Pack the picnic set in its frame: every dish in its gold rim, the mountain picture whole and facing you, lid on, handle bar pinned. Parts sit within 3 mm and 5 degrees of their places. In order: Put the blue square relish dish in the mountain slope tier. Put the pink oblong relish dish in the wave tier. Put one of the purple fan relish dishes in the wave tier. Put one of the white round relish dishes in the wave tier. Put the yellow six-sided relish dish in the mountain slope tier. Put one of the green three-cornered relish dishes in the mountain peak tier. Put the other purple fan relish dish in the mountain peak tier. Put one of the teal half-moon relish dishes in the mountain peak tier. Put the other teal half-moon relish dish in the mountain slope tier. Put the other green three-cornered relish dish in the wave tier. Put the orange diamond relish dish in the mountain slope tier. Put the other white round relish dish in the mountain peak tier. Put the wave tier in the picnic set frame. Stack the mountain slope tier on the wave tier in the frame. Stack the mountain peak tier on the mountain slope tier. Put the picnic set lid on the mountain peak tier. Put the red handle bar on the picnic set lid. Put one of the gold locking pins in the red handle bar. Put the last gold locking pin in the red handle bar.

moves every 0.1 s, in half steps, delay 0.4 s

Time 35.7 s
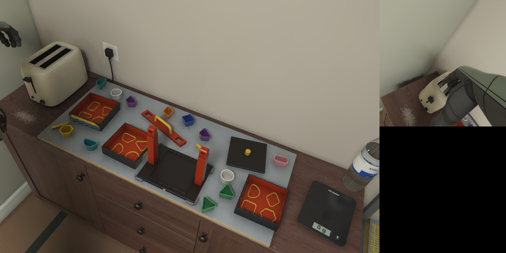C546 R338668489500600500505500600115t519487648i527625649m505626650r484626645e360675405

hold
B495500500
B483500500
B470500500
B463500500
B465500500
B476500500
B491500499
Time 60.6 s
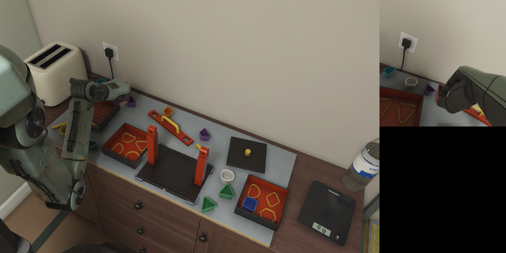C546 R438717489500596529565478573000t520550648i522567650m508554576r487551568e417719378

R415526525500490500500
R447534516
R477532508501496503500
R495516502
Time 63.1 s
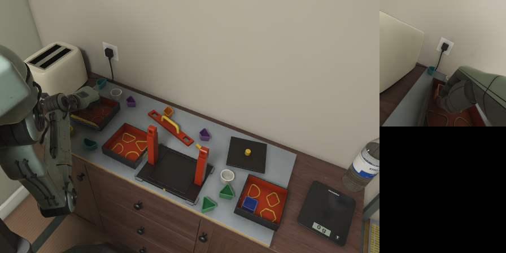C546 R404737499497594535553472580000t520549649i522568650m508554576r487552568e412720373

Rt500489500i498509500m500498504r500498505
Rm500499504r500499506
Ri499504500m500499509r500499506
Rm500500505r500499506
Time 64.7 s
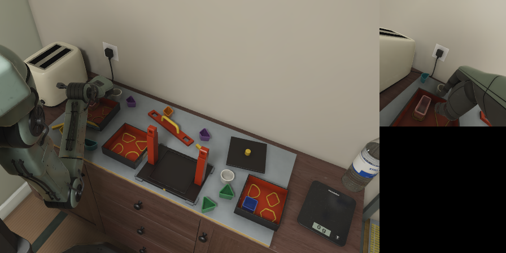C546 R421725503484594531538477590008t520537649i521576650m508552590r487548580e417719381

R590522523495474509500
R556534515497484505500
R520538505499494502500
R503520499
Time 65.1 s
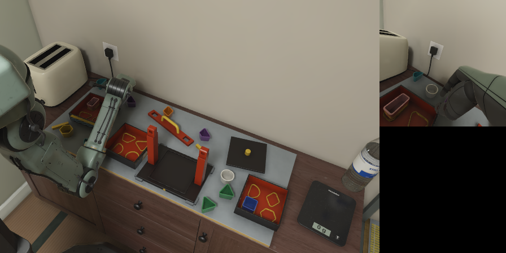C546 R441726508470593522520483597008t520537649i521576650m508552590r487548580e428715393

hold
R500500500
R499502502500500500500
hold
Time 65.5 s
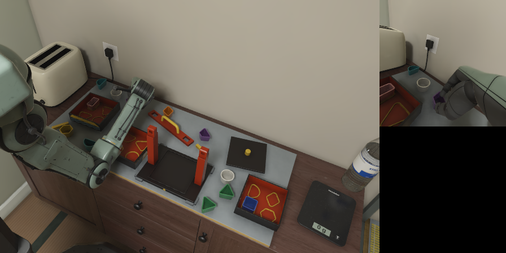C546 R449733510466592518513485598008t520537649i521576650m508552590r487548580e433713396

R498504499t500502500i501497500
R497516501t500505500i501495500
R499526502
R499526502t500504500i500495500
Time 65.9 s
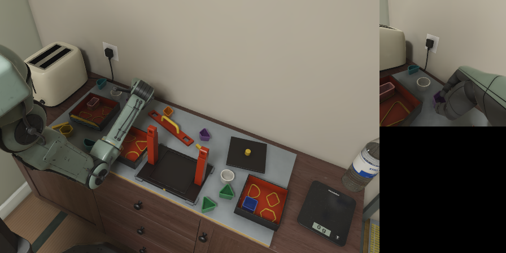C546 R449733510466592518513485598008t520537649i521576650m508552590r487548580e432713396

R500522500t500504500i500495500
R498512499t499504500i500495500
R499506497t500504500i501495500
R500502500t500504500i501495500
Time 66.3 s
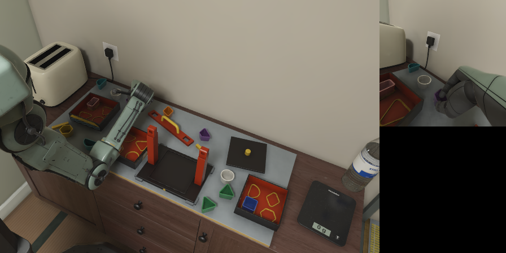C546 R449737510466592518513485598001t520542649i522571650m508552590r487548580e432713395

Rt500505500
Rt500501499
Rt501506497i501493497m500500498r500500498
R500494500t501510496i502488495m500499496r500500496
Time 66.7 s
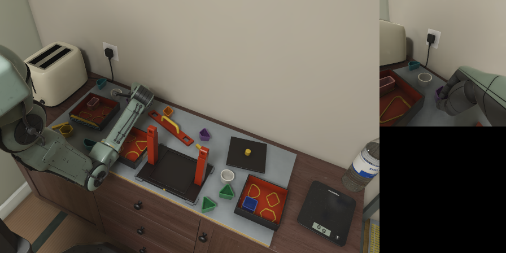C546 R449739510466592518513485598000t520546649i522566651m508552590r487548580e432714395

R500478500t501513496i502488495
R493458496500496500500m500500496r500500496
R474438490500488500500m500500496r500500497
R451430481500478500500m500500496r500500497
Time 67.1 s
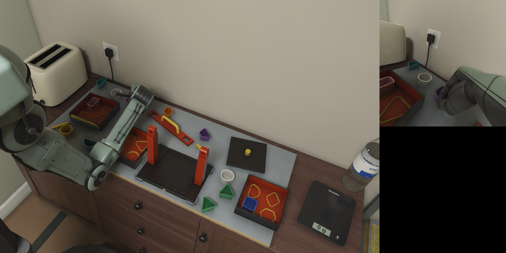C546 R449739510466592518513485598000t520546648i523564650m508552588r487548578e432713395

R432440471500470500500m500500496r500501497
R420458462500464500500
R413474455499462502500m500500496r500501497
R410482452499462502500
